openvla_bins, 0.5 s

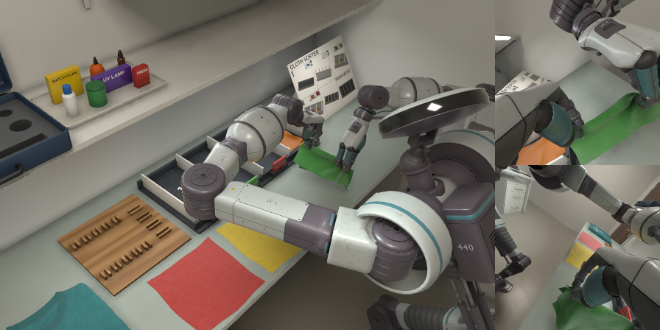R 347 3 1604, -9 82 57, -66 38 -65, 0, tips 25 55 153, 30 76 153, 5 62 155. L 232 -79 1680, 6 71 70, -66 55 -50, 0, tips 21 -51 152, 29 -67 154, 6 -62 153. Base. Camera 1131, 2 -78 -63

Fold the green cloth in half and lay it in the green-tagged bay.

94 101 109 114 119 139 0 128 128 128 128 128 128 128 128 128 92 101 107 145 137 118 0 128 128 128 128 128 128 128 128 128 128 128 128
